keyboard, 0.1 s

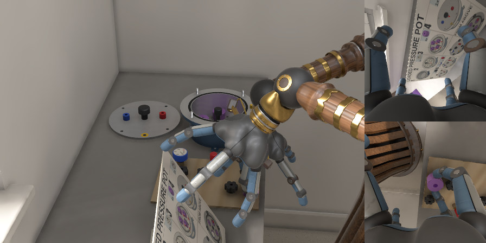R 198 1035 1354, 0 100 0, -70 0 72, 164, tips 0 -142 158, 41 -1 179, -1 42 179, -140 0 160. L 28 787 1039, -64 76 -5, 36 36 86, 195, tips 0 110 179, 110 0 179, 0 -110 179, -110 0 179. Base. Camera 1078, -1 52 85, 100 2 0

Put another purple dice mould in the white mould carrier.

R> x16 index -1 1 0
